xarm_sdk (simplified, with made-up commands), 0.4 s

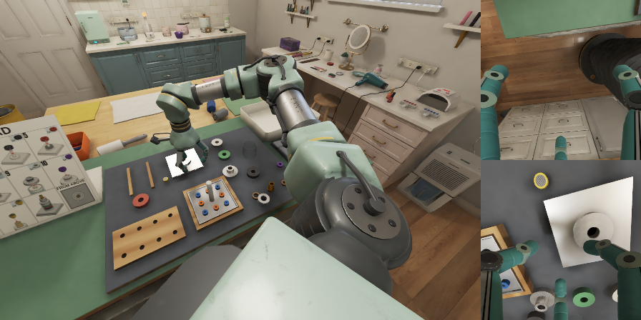R 514 -313 72, -1 0 -100, 40 -92 -1, 68, tips 0 -42 147, 36 21 147, -36 21 146. L 367 355 261, 0 0 -100, 0 -100 0, 142, tips 0 82 147, 71 -41 147, -71 -41 147. Base. Head -51 45. Camera 77 -63 552, 44 -55 -71, -77 -63 0
right.set_servo_cartesian([514.2, -313.1, 71.9, -179.6, 0.2, 23.3])
right.set_gripper_position(407)
right.move_thumb(0.0, -42.1, 146.6)
right.move_index(36.4, 21.2, 146.8)
right.move_middle(-36.4, 20.7, 146.4)
left.set_servo_cartesian([367.0, 355.1, 261.1, 179.9, 0.1, 0.0])
left.set_gripper_position(850)
left.move_thumb(0.0, 82.0, 146.6)
left.move_index(71.1, -41.0, 146.5)
left.move_middle(-71.1, -41.0, 146.5)
base.move(0.0, 0.0, 0.0)
head.move(-50.8, 45.0)

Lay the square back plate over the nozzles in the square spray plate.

right.set_servo_cartesian([572.1, -317.0, 71.8, -180.0, -0.1, 23.3])
right.set_gripper_position(409)
right.move_thumb(0.0, -41.5, 146.6)
right.move_index(36.2, 20.6, 146.7)
right.move_middle(-36.1, 20.3, 146.3)
left.set_servo_cartesian([367.0, 355.3, 261.0, 179.9, 0.1, 0.0])
